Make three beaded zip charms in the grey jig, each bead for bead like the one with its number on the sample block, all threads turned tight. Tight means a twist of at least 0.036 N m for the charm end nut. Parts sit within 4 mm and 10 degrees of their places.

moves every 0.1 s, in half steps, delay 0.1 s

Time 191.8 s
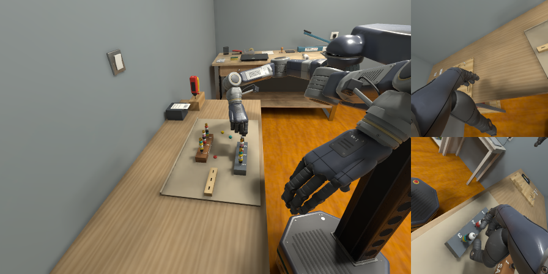C534 R528624439499600500514500401012t518527607i517566608m506544574r490541566l478539560e586572505 L545581314500600500599500516096t515512623i521394624m504394625r487393622l472396602e579556385

R441514481499508516500e471512484
R425532478498510521500e468526479
R419542477498512524500e472532478
R420546474499512526500e472534476
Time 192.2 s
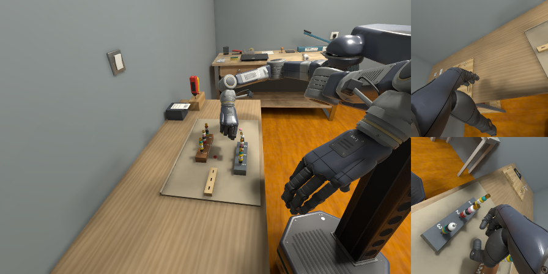C534 R513628435486599499507500400012t518527607i517566608m506544574r490541566l478539560e581574502 L545581314500600500599500516096t515512623i521394624m504394625r487393622l472396602e579556385

R422548475500512527500e470534472
R439552480499510523500e481536477
R461556487500508517500
R481546494501506512500
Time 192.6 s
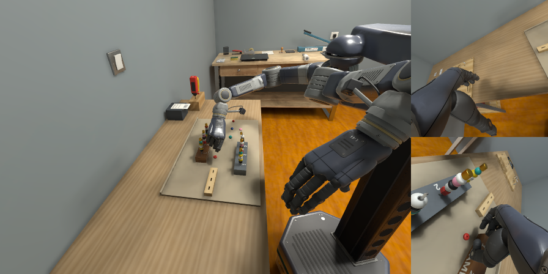C534 R497639431470595500499500400012t518527607i517566608m506544574r490541566l478539560e575581497 L545581314500600500599500516096t515512623i521394624m504394625r487393622l472396602e579556385

R495530496
R502514499500502503500
R503504498
hold
